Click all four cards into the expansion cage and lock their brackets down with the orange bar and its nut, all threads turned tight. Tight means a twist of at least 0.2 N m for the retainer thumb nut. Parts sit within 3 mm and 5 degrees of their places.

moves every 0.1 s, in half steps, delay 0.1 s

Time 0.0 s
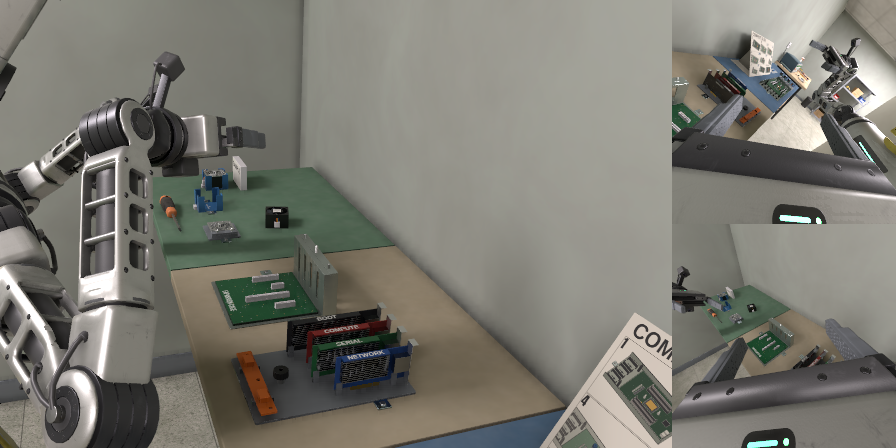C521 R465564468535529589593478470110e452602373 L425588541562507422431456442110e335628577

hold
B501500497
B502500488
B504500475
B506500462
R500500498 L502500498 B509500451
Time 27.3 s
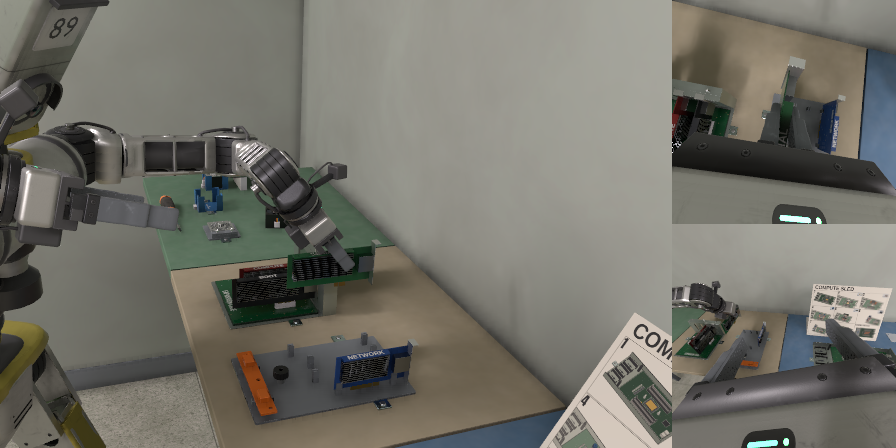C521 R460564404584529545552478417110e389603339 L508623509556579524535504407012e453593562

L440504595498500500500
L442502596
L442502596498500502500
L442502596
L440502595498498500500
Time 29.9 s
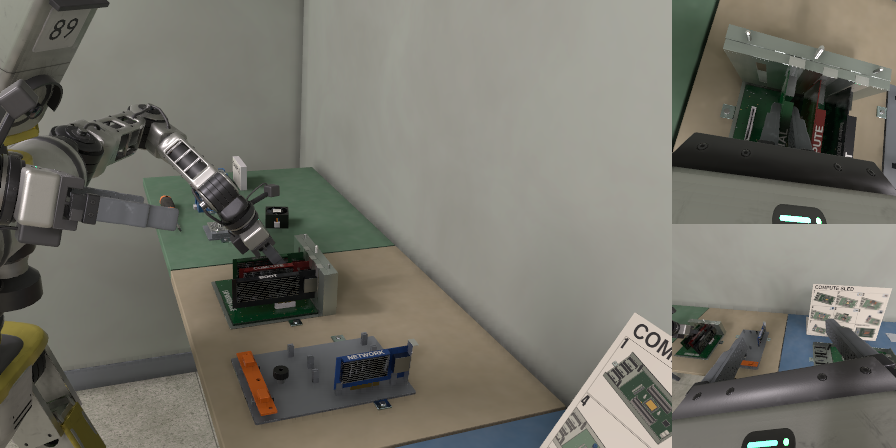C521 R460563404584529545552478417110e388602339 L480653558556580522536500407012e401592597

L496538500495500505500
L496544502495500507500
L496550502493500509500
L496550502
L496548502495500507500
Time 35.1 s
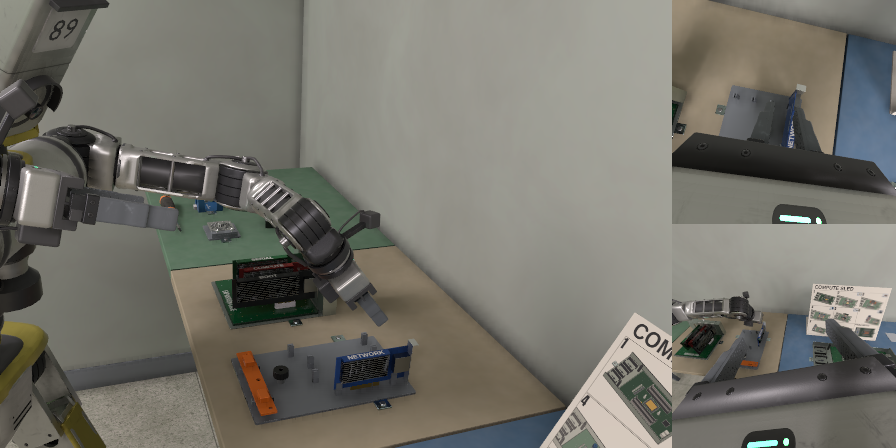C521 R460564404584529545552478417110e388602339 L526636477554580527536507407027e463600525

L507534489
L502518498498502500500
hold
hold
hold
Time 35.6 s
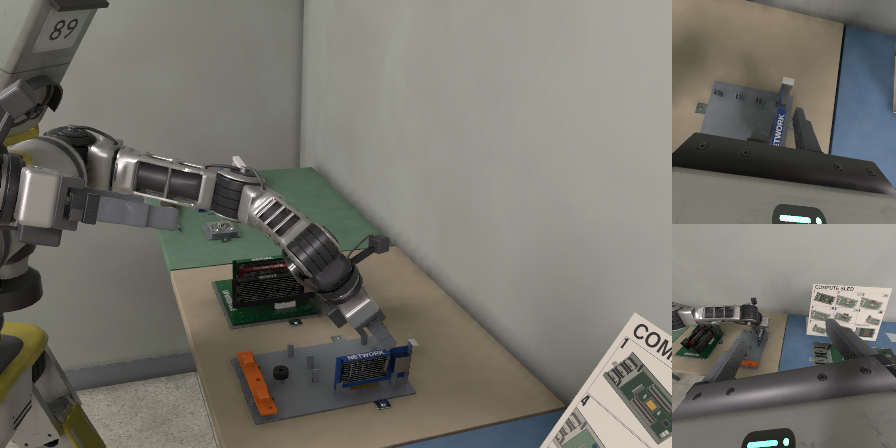C521 R460563404584529545552478417110e388602339 L528641474555580526535506406027e463602523

L500528502
L498552504
L498560504502500500500
L498550504
L498534502
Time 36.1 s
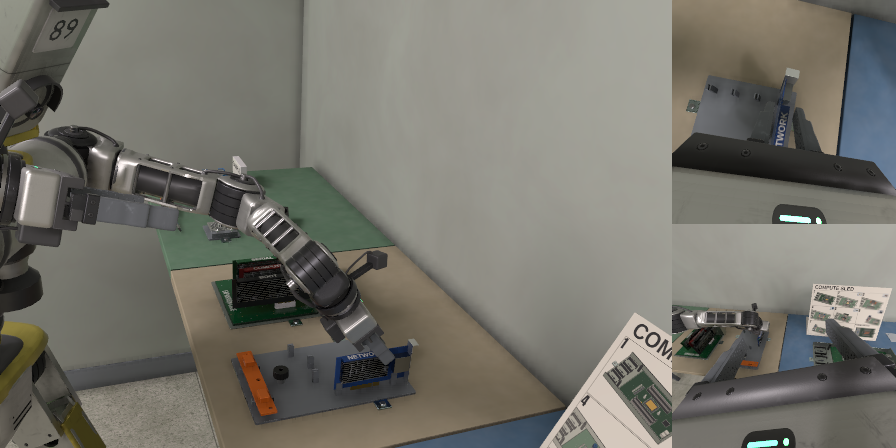C521 R460563404584529545552478417110e388602339 L528651475554580526535507407027e462607523

L500516502
hold
hold
L500500498500500500473
hold
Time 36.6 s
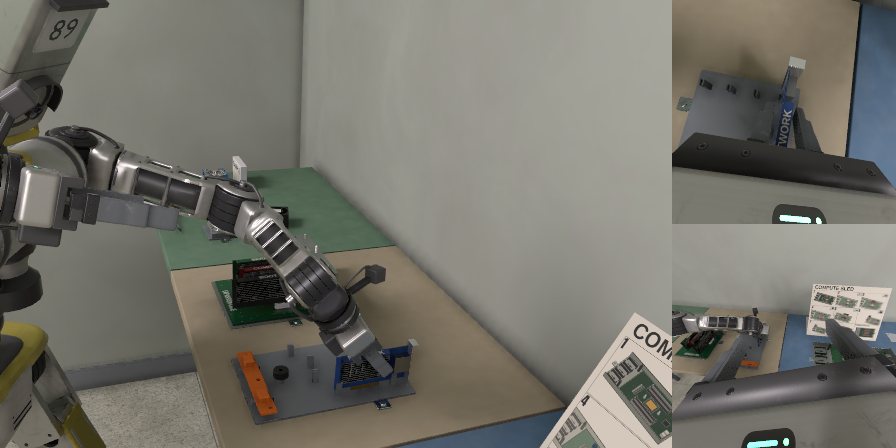C521 R460563404584529545552478417110e388602339 L527654475555580526535507407026e461608523

hold
hold
L500496500
L500472498
L502444496
L503416494
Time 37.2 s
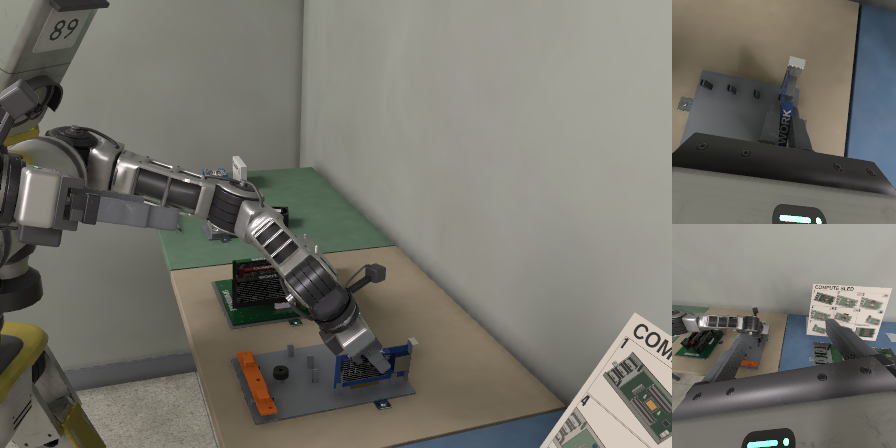C521 R460564404584529545552478417110e388602339 L528651475555580526535507407012e462605523

L500398496
L490396513
L480406534
L466436562498498500500e499458574
L456464583e490472598
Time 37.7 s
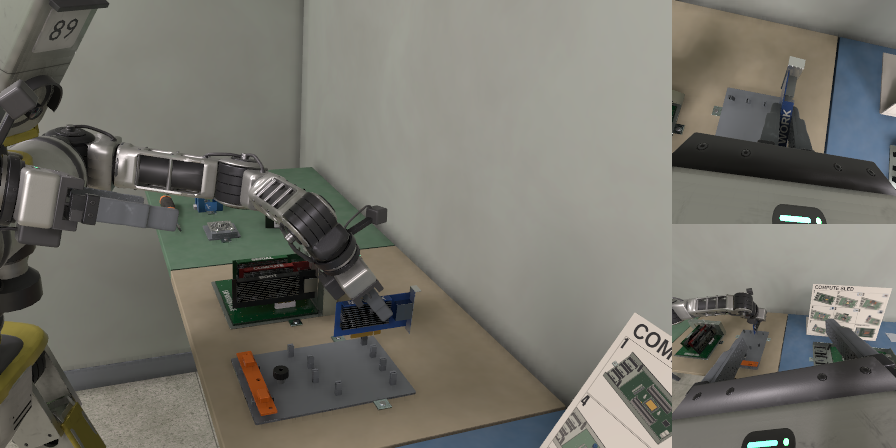C521 R460564404584529545552478417110e388602339 L525626479555579526535506406012e463593531

L448488594e479494610
L446500596498500500500e471502605
L446502596e461508606
L446504596498498502500e453510601
L446504596e446508598
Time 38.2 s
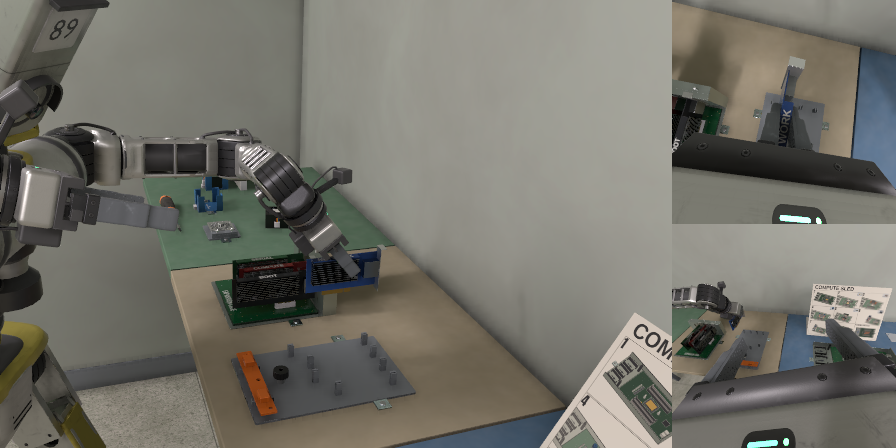C521 R460563404584529545552478417110e389603339 L511623503556579524535504406012e455593559

L446504596498500500500e436504597
L444502596
L446502596
L446502594498498502500
L446502596
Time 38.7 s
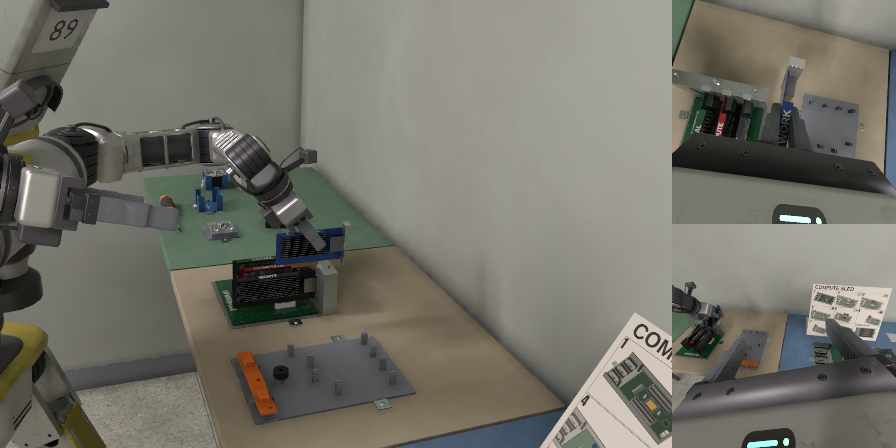C521 R460563404584529545552478417110e388602339 L496624528556580523535503406012e434593583

L446502596498500500500
L446502594
L446502594498500500500
L448502592
L453508585
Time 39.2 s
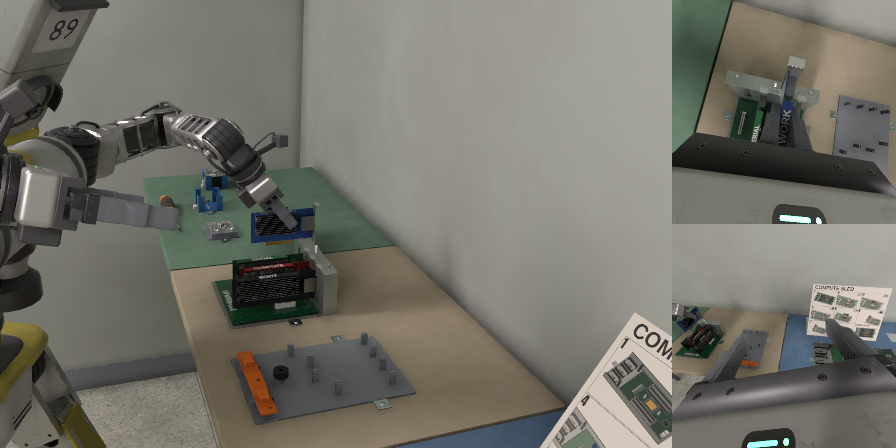C521 R460564404584529545552478417110e388602339 L482624554556580522535501406012e401588597

L463518570
L478526548498498500500
L491528525
L497520510500500500500
L500508502
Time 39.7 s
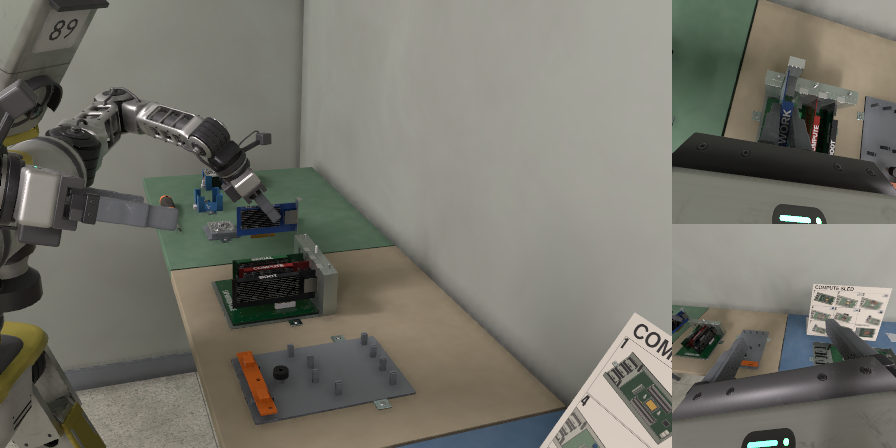C521 R460563404584529545552478417110e388602339 L475630567556580521536500407012e386584598

hold
hold
L502524500
L504550500
L506566501
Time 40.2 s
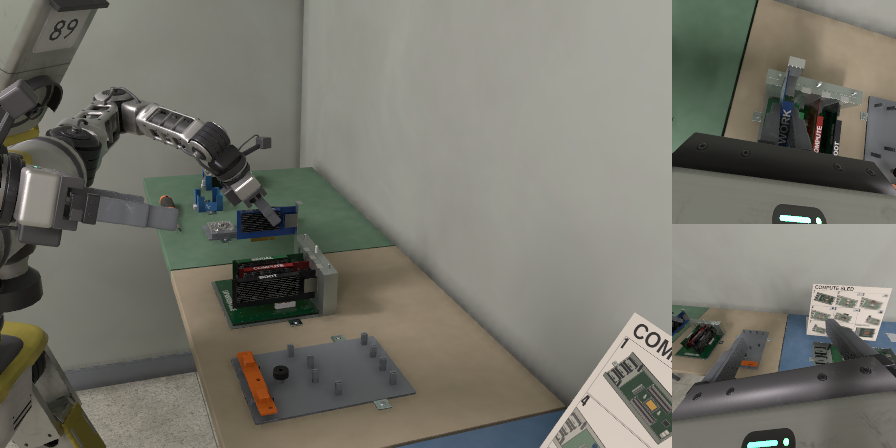C521 R460563404584529545552478417110e388602339 L475634567556580521535500406012e387585598

L506568501
L504564500
L504552500
L502538502
L500528500
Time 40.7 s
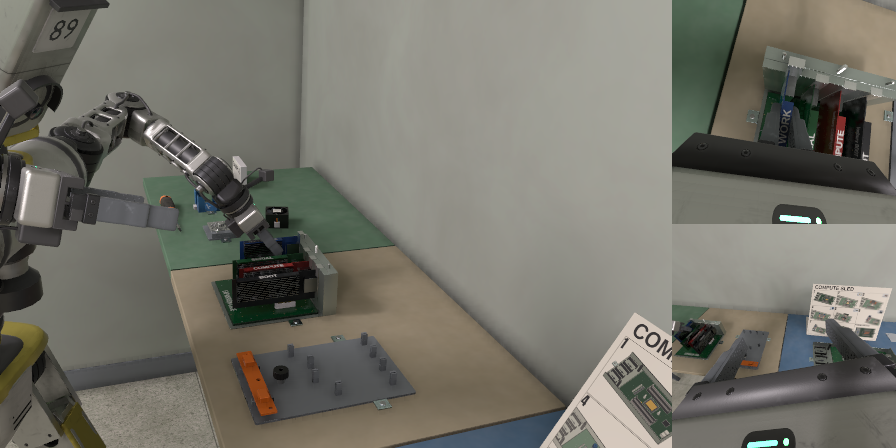C521 R460563404584529545552478417110e388602339 L477650567556580521535500407012e391587598

L498524500
L498524500498500502500
L498528500
L496538500495500505500
L496544500493500507500
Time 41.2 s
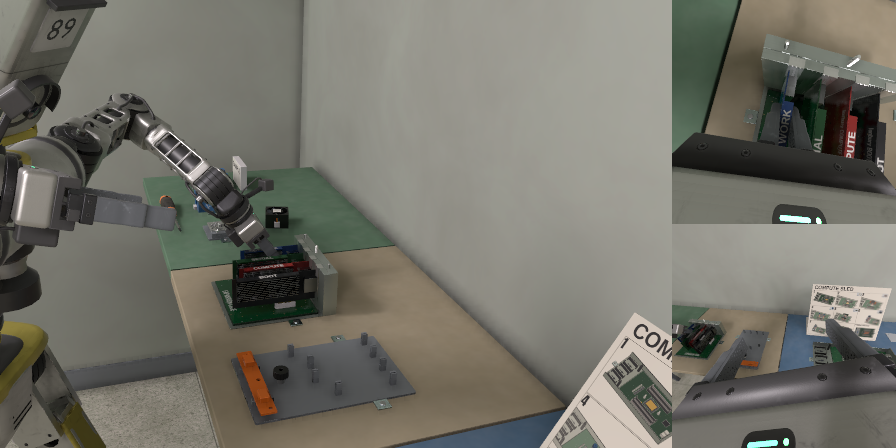C521 R459563403585529545552478417110e389602339 L477653567557579522535500406012e392587598

L496550500
L496550500
L496548500
L498534500495500505500
L500518500500500504500
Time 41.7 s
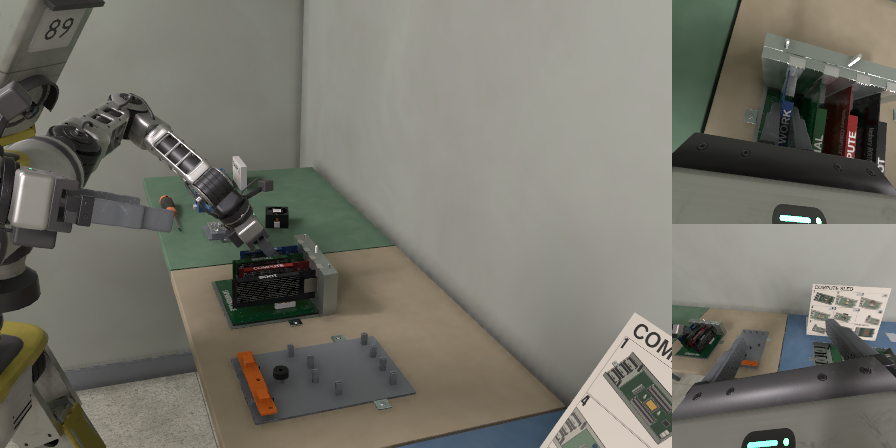C521 R459564403585529545552478417110e388603339 L477653567557580521535500406012e392587598

L500506500500500502500
L500496500
L500494500
L500494500500500500500
hold
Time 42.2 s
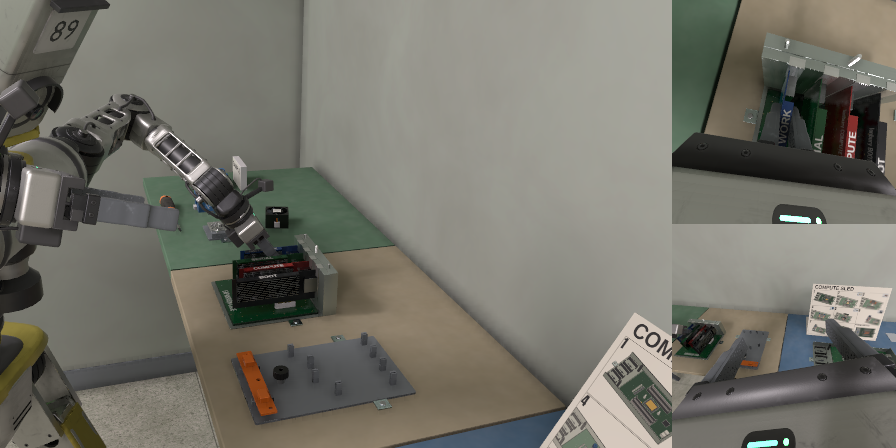C521 R460563404584529545552478417110e388602339 L477653567557580521535500406012e391587598

hold
L500498500
hold
hold
hold
L500500500
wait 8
L500500500500500500515
hold
hold
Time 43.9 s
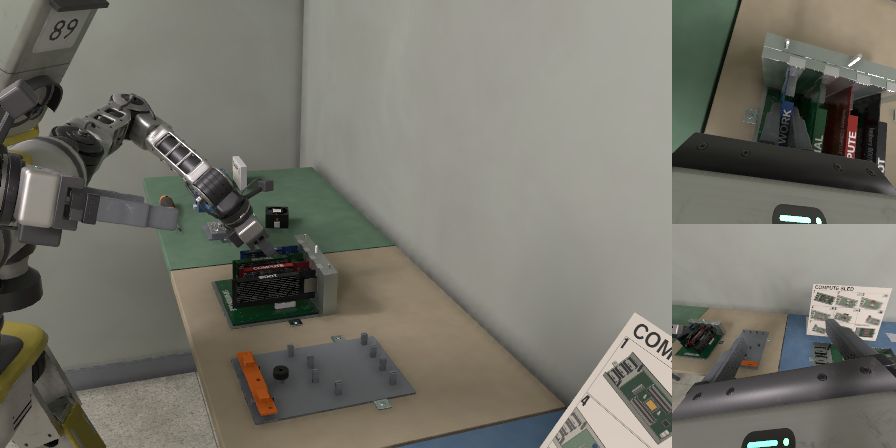C521 R460563404584529545552478417110e388602339 L477653567557579521535500406027e391587598

hold
L500488500
L500460500
L501432494500500500510
L498414484
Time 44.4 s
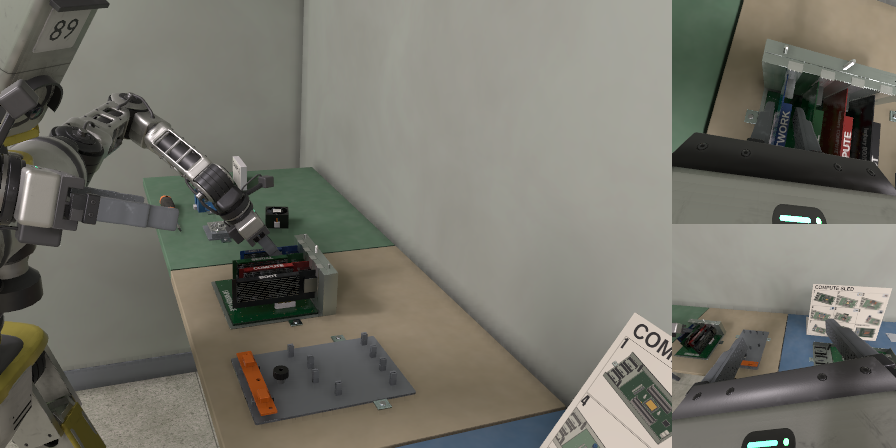C521 R460563404584529545552478417110e388602339 L477648567557580521536500407027e390586598

L505418462500500502500
L514442433
L523470408500500504500
L523490398500500504500
L515500395
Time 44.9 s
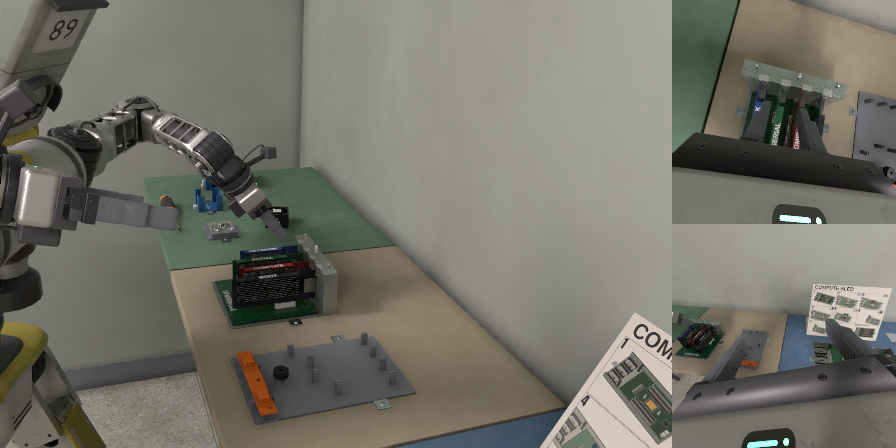C521 R460563404584529545552478417110e388602339 L480632551555581521535500406037e408592596

L507502394500500502500e616532454
L497502393e614526439
L489502394500500504500e607524432
L479504395498500504500e598514425
L470502398498500504500e590492422
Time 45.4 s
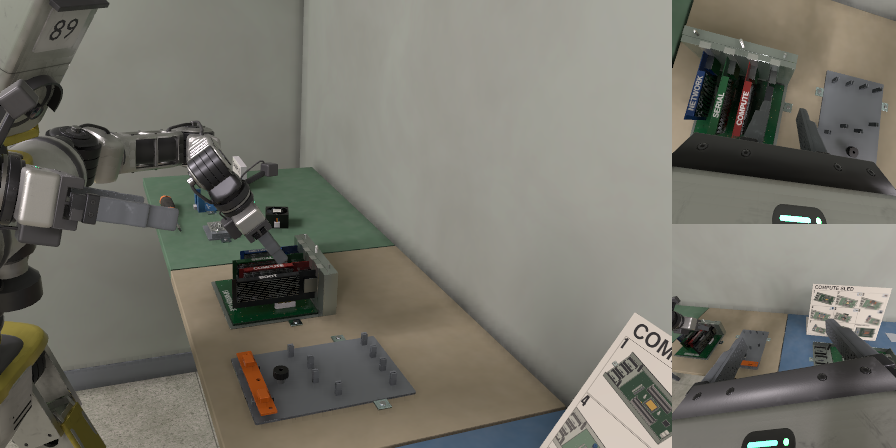C521 R460564404584529545552478417110e388602339 L480633523553582521536501407037e437599579

L466504397e587468412
L474504396500500504500e582454405
L484512399e571448400
L492530402498500504500e555454400
L496550419e537466410
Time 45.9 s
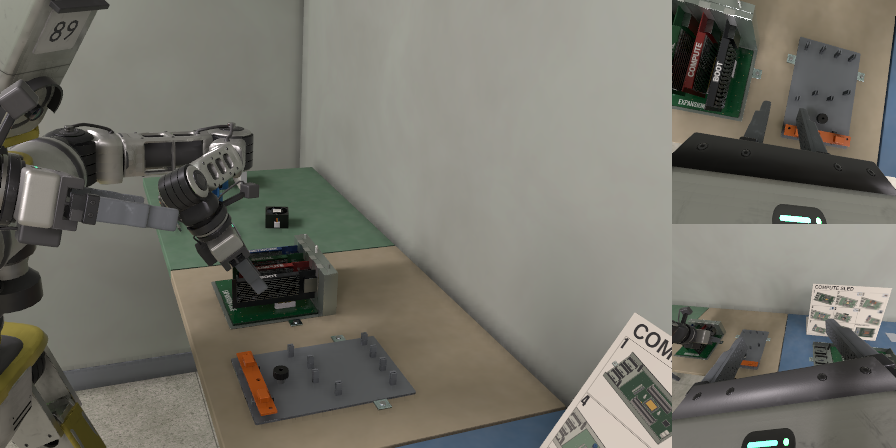C521 R460564404584529545552478417110e388602339 L474635496551584520536501407037e457588554

L497564443e524482434
L498566469e513510459
L500554486e504520482
L498538496
L500516498
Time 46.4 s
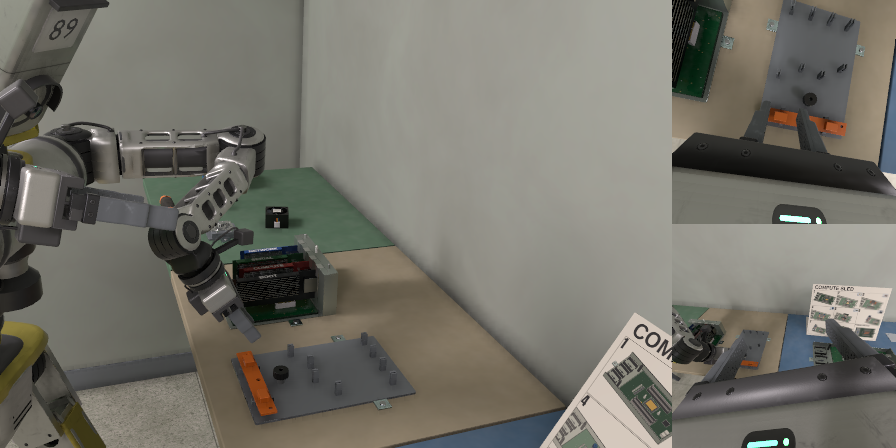C521 R460564404584529545552478417110e388602339 L473650485550584520536500407037e461589543

L500504500
hold
hold
L500520500
L498540500
L498544500
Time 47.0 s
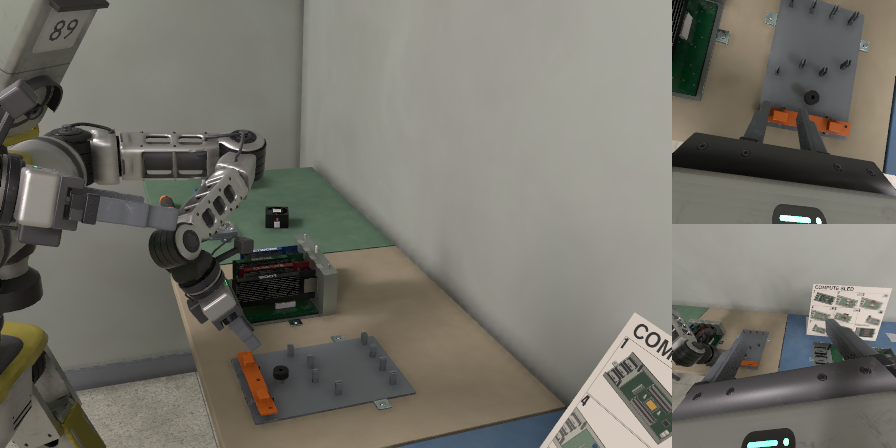C521 R460563404584529545552478417110e389602339 L473655485550584519536500407037e461592543

L500536500
L500524500
L500514500
hold
hold
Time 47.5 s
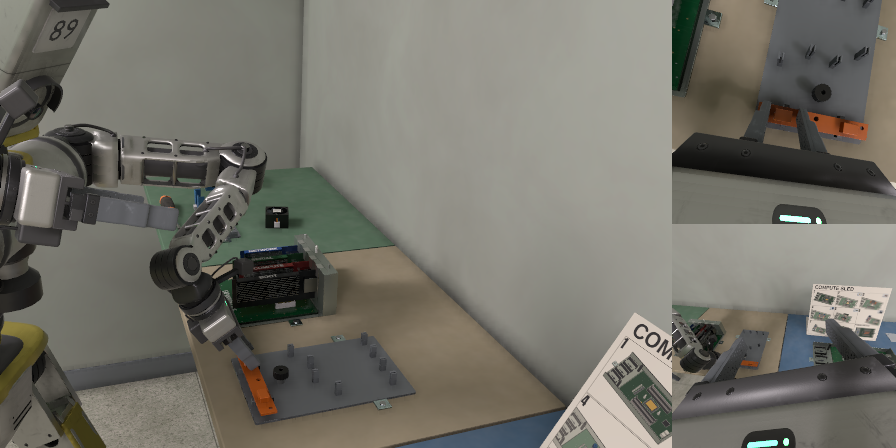C521 R460563404584529545552478417110e389602339 L473661485550584519536500407037e461595543

L500500500500500500463
hold
hold
hold
L500494500
L500472500
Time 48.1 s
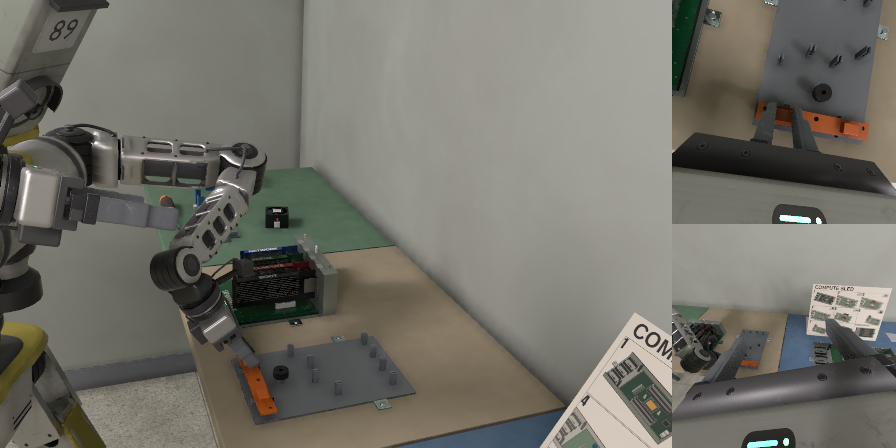C521 R460564404584529545552478417110e389602339 L473661485550584519536500407023e461595543

L500444500
L500418504
L503402510e495438522
L509400529
L514412550e473430559
